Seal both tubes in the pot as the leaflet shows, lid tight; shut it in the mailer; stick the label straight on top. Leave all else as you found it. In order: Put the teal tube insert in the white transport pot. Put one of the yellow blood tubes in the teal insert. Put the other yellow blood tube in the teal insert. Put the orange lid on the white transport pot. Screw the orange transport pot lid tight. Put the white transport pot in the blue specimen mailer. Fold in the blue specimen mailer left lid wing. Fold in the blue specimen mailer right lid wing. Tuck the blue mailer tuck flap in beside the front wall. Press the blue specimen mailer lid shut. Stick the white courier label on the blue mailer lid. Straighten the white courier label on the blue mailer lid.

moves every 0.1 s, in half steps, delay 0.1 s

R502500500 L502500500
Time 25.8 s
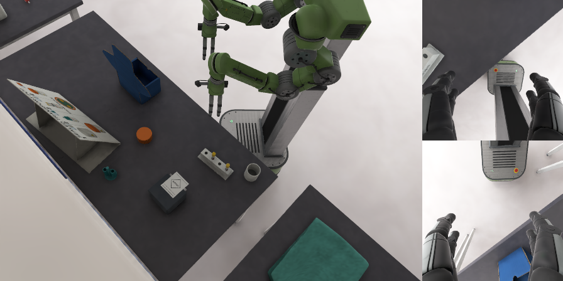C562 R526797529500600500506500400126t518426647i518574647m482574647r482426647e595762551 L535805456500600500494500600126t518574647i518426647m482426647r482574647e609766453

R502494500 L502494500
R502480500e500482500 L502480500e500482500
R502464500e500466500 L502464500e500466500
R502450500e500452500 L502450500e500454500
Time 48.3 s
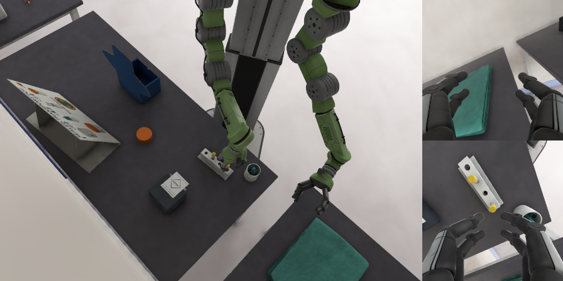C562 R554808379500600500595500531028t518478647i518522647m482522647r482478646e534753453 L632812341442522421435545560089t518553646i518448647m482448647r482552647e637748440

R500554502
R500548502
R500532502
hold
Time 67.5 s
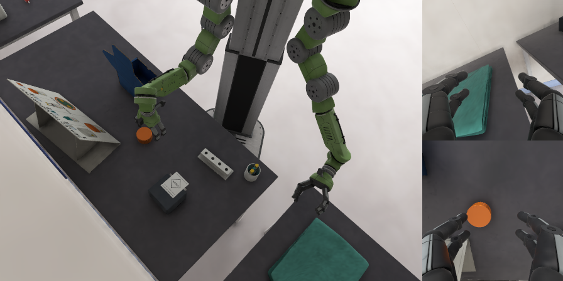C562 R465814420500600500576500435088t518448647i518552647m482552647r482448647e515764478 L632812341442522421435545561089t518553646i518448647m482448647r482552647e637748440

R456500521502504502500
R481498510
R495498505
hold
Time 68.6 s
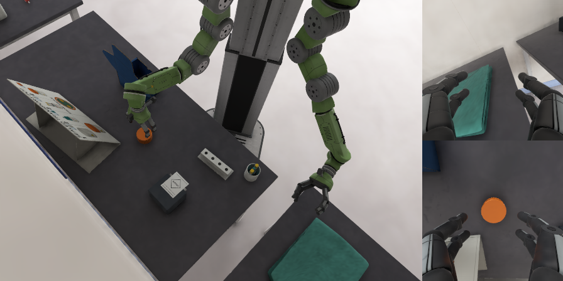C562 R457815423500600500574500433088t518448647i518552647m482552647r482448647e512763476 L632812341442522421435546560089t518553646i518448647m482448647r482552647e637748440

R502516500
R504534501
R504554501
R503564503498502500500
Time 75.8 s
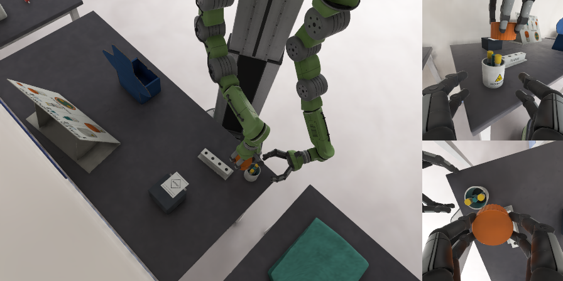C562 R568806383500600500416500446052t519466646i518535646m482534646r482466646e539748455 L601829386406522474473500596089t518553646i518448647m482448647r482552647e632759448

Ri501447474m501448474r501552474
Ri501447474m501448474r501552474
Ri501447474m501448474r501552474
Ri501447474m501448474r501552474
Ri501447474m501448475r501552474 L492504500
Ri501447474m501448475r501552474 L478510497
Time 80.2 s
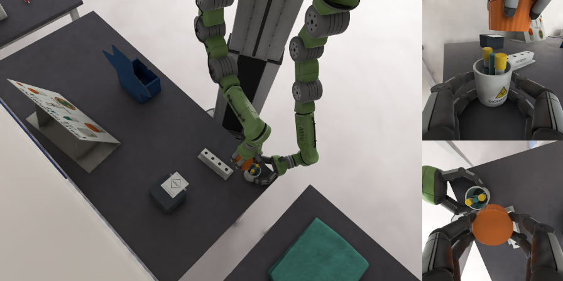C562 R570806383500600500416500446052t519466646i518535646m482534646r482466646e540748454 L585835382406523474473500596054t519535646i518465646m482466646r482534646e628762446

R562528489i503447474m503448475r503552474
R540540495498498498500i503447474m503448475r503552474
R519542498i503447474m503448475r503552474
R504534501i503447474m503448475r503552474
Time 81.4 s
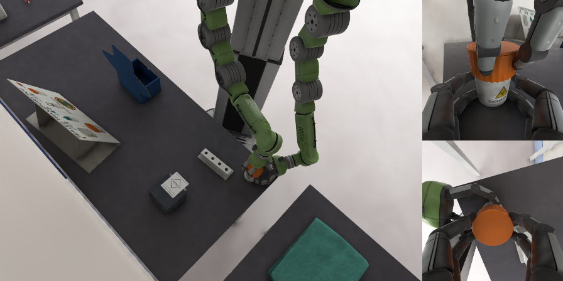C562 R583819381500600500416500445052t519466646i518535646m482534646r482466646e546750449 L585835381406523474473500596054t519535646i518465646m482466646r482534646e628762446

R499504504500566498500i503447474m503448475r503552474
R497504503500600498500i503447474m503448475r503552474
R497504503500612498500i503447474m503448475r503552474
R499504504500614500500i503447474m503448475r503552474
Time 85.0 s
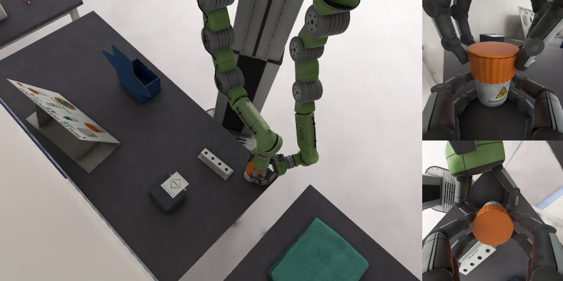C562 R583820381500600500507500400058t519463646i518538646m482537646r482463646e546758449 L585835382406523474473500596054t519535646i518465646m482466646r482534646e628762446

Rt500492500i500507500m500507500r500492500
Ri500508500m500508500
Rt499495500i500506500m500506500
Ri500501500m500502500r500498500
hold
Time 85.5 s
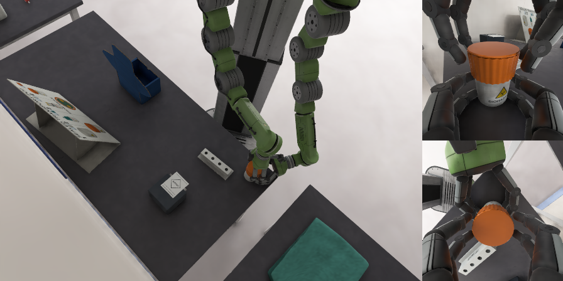C562 R583820381500600500507500400073t518456646i518545646m482545646r482456646e546758449 L585835381406523474473500596054t519535646i518465646m482466646r482534646e628762446

hold
R498498502498474500500
R497498503498432500500
R499498504500398500500
R500498502500386500500
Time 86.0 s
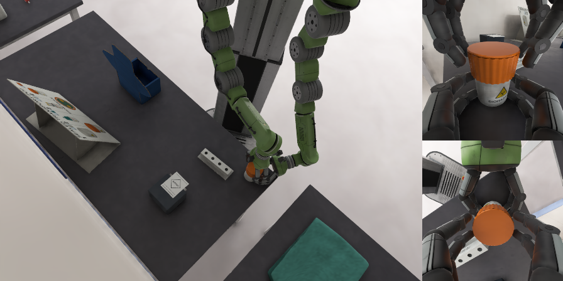C562 R582820381500600499537499407072t518456646i518544646m482545646r482456646e546758449 L585835381406523474473500596054t519535646i518465646m482466646r482534646e628762446

R500500502500384500500
R498500502500384500500
R498500502500384500500
R498498502500384500500
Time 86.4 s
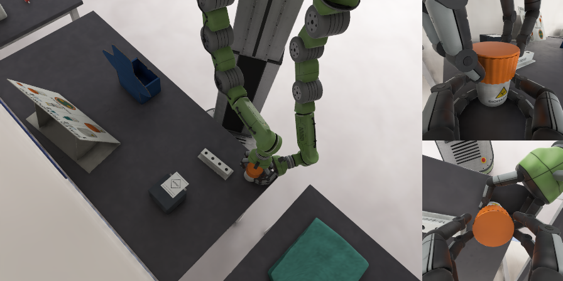C562 R582820381500600500593500464072t518456646i518544646m482545646r482456646e546757449 L585835381406523474473500596054t519535646i518465646m482466646r482534646e628762446

R499498504500384500500
R500498502498384500500
R499500504500384500500
R500498502500384500500
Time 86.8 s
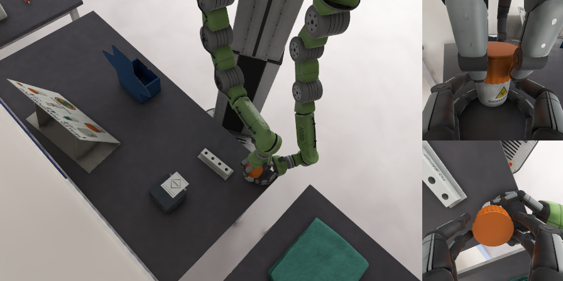C562 R582820381500600500590500544072t518456646i518544646m482545646r482456646e546756449 L585835381406523474473500596054t519535646i518465646m482466646r482534646e628762446

R500498502500384500500
R498498502498384500500
R498498502498384500500e500490500
R498498502498384500500
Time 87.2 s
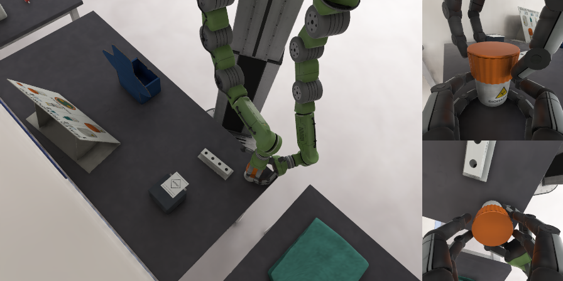C562 R583820381501600500528500596072t518456646i518544646m482545646r482456646e546755449 L585835381406523474473500596054t519535646i518465646m482466646r482534646e628762446

R500498502500384500500
R499500504500384502500
R500498502498386500500
R497500503498386500500
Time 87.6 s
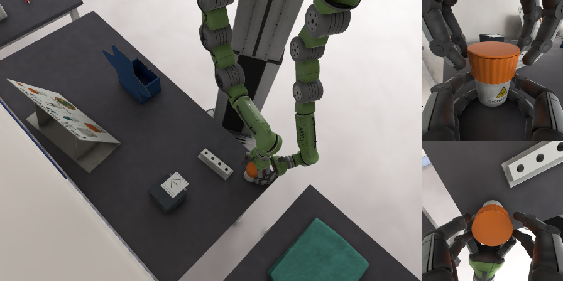C562 R583820381500600500448500585072t518456646i518544646m482545646r482456646e546753449 L585835381406523474473500596054t519535646i518465646m482467646r482534646e628761445

R498500502500384500500
R500498502500384500500
R500496502500384500500
R497498503498384500500
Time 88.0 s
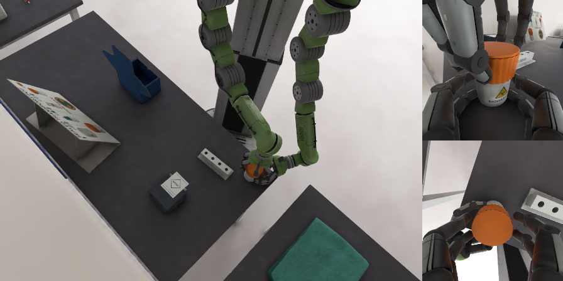C562 R583820381500600500402500520072t518456646i518544646m482545646r482456646e546752449 L585835381406523474473500596054t519535646i518465646m482467646r482534646e628761445

R498498502498384500500 Li501553473m501552474r501449476
R498500502500384500500
R500498500500384500500
R500500502500384500500
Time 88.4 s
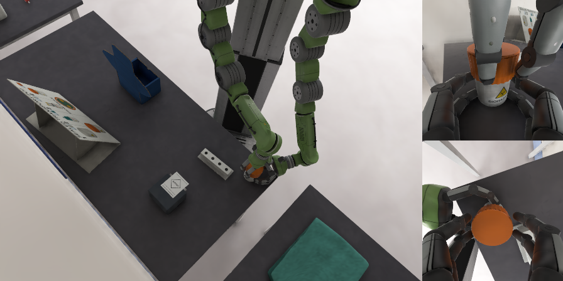C562 R582820381500600500419500441072t518456646i518544646m482545646r482456646e546750449 L585835382406523474473500596054t519535646i518465646m482466646r482534646e628761445

R499498504500410500500
R497498503500454500500
hold
hold
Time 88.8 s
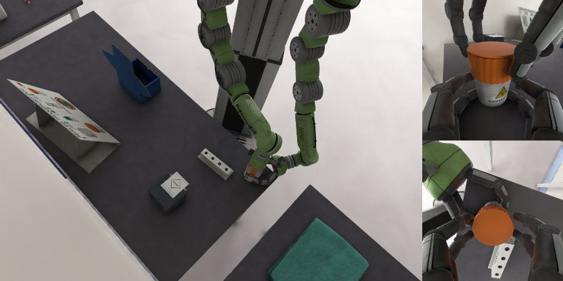C562 R582820381500600500459500409072t518456646i518544646m482545646r482456646e546749449 L585835382406523474473500596054t519535646i518465646m482466646r482534646e628761445

hold
R500498502t500505500i500495500m500494500r500505500
hold
Rt500505500i500495500r500505500
Rt500505500i500495500m500495500r500505500 Li501553473m501552474r501449476
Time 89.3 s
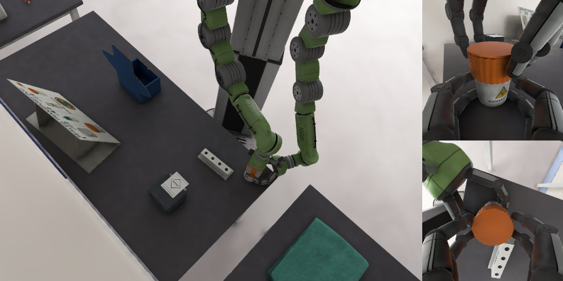C562 R582820381500600500458500409064t518460646i518540646m482540646r482460646e546749449 L585835381406523474473500596054t519535646i518465646m482466646r482534646e628761445

Rt500505500i500495500m500495500r500505500 Li501553473m501552474r501449476
Rt500505500i500495500m500495500r500505500 Li501553473m501552474r501449476
Rt500499500i500501500m500500501r500505500 Li501553473m501552474r501449476
Rt500506499i500491499m500491499r500509499 Li501553473m501552474r501449476
Rt500522495i500468491m500468491r500529492 Li501553473m501552474r501449476
Rt500535488i500450479m500451479r500546480 Li501553473m501552474r501449476
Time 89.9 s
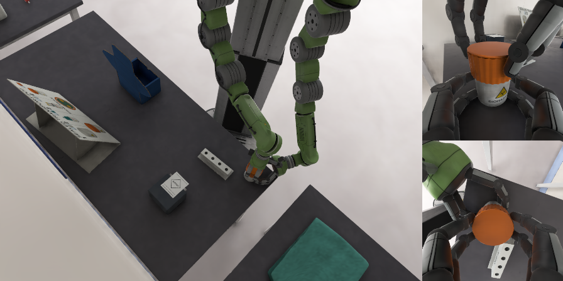C562 R582820381500600500458500409059t518463646i518538647m482537647r482465646e546749449 L585835381406523474473500596054t519535646i518465646m482466646r482534646e628761445

Rt500539485i500446474m500447474r500551475 Li501553473m501552474r501449476
Li501553473m501552474r501449476
Rm500449475 Li501553473m501552474r501449476
Li501553473m501552474r501449476
Li501553473m501552474r501449476
Li501553473m501552474r501449476
Li501553473m501552474r501449476
Li501553473m501552474r501449476
R500500502 Li501553473m501552474r501449476
R500502502 Li501553473m501552474r501449476
R500502502500524500500e500494498 Li501553472m501552474r501449476e500502498
R498502502500568500500 Li501554472m501552474r501449476
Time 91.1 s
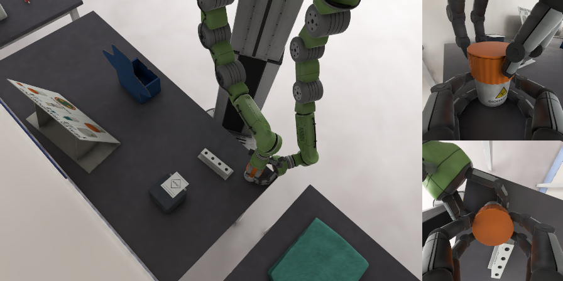C562 R583820381500600500457500410054t519465646i518535646m482534646r482467646e546749449 L585835381406523474473500596054t519534646i518465646m482466646r482534646e628761445

R498502502500602500500 Li501554472m501552474r501449476
R498502502500616500500 Li501554472m501552474r501449476
R500502502500618500500 Li501554472m501552474r501449476
R500502502500618500500 Li501554472m501552474r501449476
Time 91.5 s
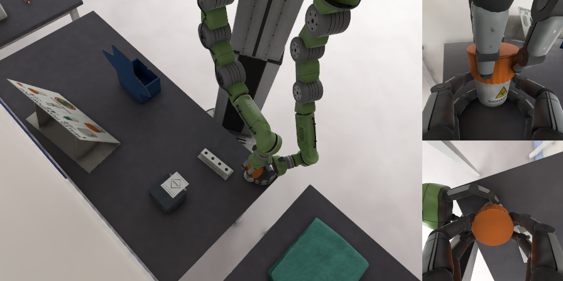C562 R583820381500600500409500458054t519465646i518535646m482534646r482467646e546749449 L585835381406523474473500596054t519534646i518465646m482466646r482534646e628761445

R498500502500616500500 Li501554472m501552474r501449476
R498500502500616500500 Li501554472m501552474r502449476
R498500502500618500500 Li501554472m501552474r502449476
R497500503500616500500 Li501554472m501552474r502449476
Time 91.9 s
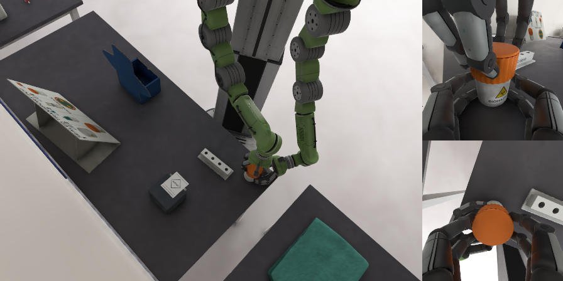C562 R583821381500600500408500539054t519465646i518535646m482534646r482467646e546751449 L585835381406523474473500596054t519535646i518465646m482466646r482534646e628761445

R497500503500616500500 Li501553472m502552474r502449476
R498500502502616498500 Li501553472m502552474r502449476
R498500502502616498500 Li502553472m502552474r502449476
R497498503502616498500 Li502553472m502552474r502449476
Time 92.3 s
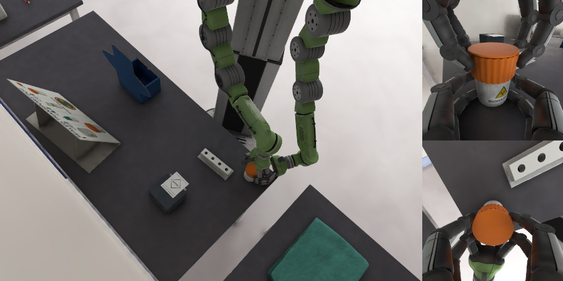C562 R583821381500600499466501594054t519465646i518535646m482534646r482467646e546753449 L585835382406523474473500596054t519535646i518465646m482466646r482534646e628761445

R499498504502616500500 Li502553472m502552474r502449476
R499498504502616498500 L500498502i502553472m502552474r502449476
R499498504500616498500 Li502553472m502552474r502449476
R499498504500616498500 Li502553472m502552474r502449476
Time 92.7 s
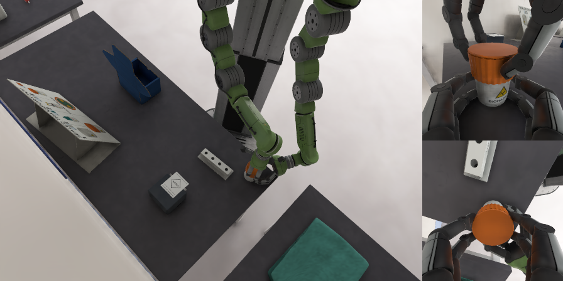C562 R582821381500600499546501589054t519465646i518535646m482534646r482467646e546754449 L585835382406523474473500596054t519535646i518465646m482466646r482534646e628761446

R499498504500616498500 Li502553472m502552474r502449476
R499498504501616496500 Li502553472m502552474r502449476
R499498504501616496500 Li502553472m502552474r502449476
R499498504501616496500 Li502553472m502552474r502449476
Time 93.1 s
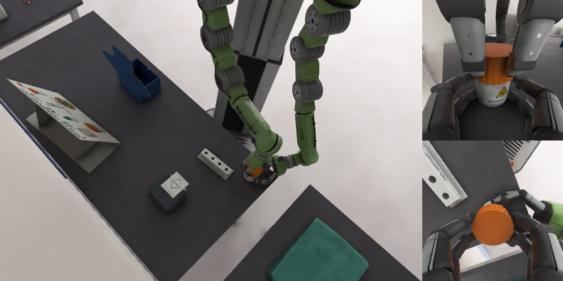C562 R582821381499600499597501526054t519465646i518535646m482534646r482467646e546755449 L585835382406523474473501596054t519535646i518465646m482466646r482534646e628761446

R501498504501616496500 Li502553472m502551474r502449476
R502498502501616496500 Li502553472m502551474r502449476
R502498502498616498500 Li502553472m502551474r502449476
R502498502498614498500 Li502553472m502551474r502449476
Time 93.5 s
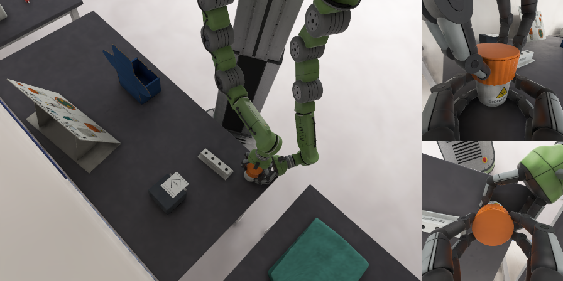C562 R582821381499600501584501446054t519465646i518535646m482534646r482467646e546756449 L585835382406523474473501596054t519535646i518465646m482467646r482534646e628762446

R500498502498616498500 Li502553473m502551475r502449477
R500498502498616498500 Li502553473m502551475r502449477
R500498502498592498500 Li502553472m502551474r502449476
R500498502498548498500 Li502553472m502551474r502449476
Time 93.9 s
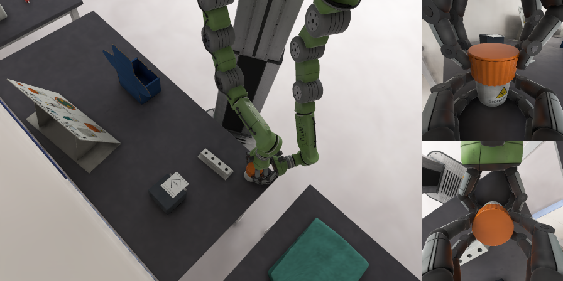C562 R582821381500600500519501402054t519465646i518535646m482534646r482467646e546757449 L585835382406523474473501596054t519535646i518465646m482467646r482534646e628762445

Li502553472m502551474r502449476
Li502553472m502551474r502449476
Li502553472m502551474r502449476
Rt500520495i501470492m501471492r501528492 Li502553472m502551474r502449476
Rt499500500i500499500m500499500r500501500 Li502553472m502551474r502449476
Rt500499500i500501500m500501500r500499500 Li502553472m502551474r502449476
Rt500499500i500501500m500501500r500499500 Lt499462485i502553473m502551475r502449477
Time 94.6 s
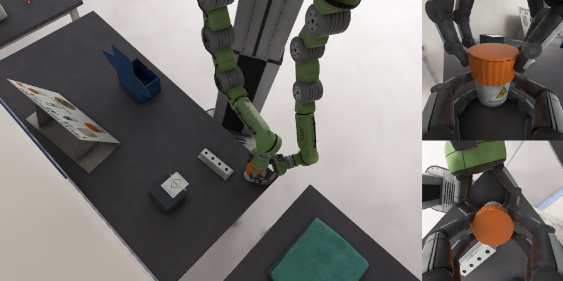C562 R582821381500600500507500400057t519464646i518537647m482536646r482466646e546757449 L585835382406523473473500596054t519535646i518465646m482467646r482534646e628762445

Rt500499500i500501500m500501500r500499500 Li502553473m502551475r502449477
Rt500498500i500502500m500501500r500499500 Li502553472m502551474r502449476
Rt500493500i500507500m500507500r500491500 Li502553472m502552474r502449476
Rt500493500m500508500r500490500 Li502553472m502552474r502449476
Rt500496500i500504500m500506500r500492500 Li502553472m502552474r502449476
Ri500501500m500502500r500498500 Li502553472m502552474r502449476
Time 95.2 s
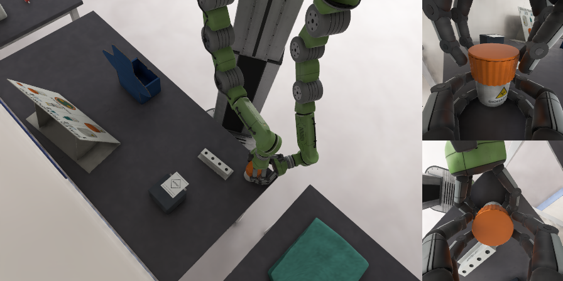C562 R583821381500600500507500400070t519457646i518543647m482542647r482458646e546757449 L585835382406523474473500596054t518535646i518465646m482466646r482534646e628762445

Li502553472m502552474r502449476
Li502553472m502552474r502449476
R498500502500476500500 Li502553472m502552474r502449476
R498500502500432500500 Li502553472m502552474r502449476
R500498502500400500500 Li502553472m502552474r502449476
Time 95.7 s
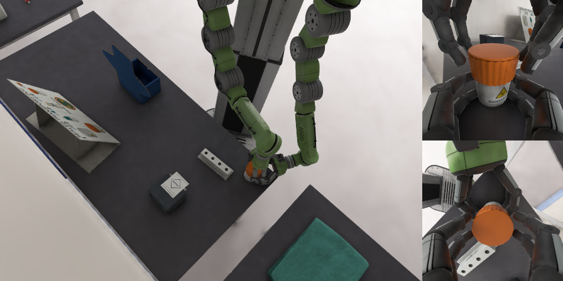C562 R583821381500600500513500401072t519456646i518544647m482544646r482455646e546757449 L585835382406523474473500596054t518535646i518465646m482466646r482534646e628762445

R500498502498388500500 Li502553472m502552474r502449476
R500498502498386500500 Li502553472m502552474r502449476
R497500503500386500500 Li502553472m502552474r502449476
R498498502500388502500 Li501553472m502552474r502449476
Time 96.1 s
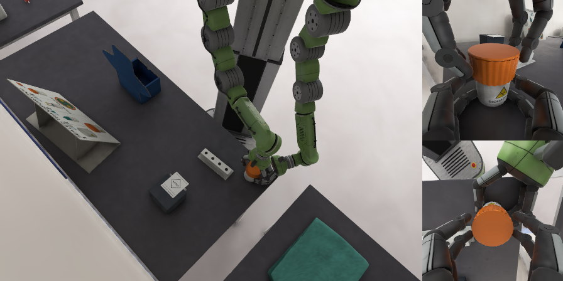C562 R583821381501600500577499437072t519456646i518544647m482544646r482455646e546757449 L585835382406523474473500596054t518535646i518465646m482466646r482534646e628762445

R498498502500388502500 Li501553472m501552474r502449476
R500498502500386500500 Li501553472m501552474r502449476
R500500502500386500500 Li501553472m501552474r501449476
R498500502500386500500 Li501553472m501552474r501449476
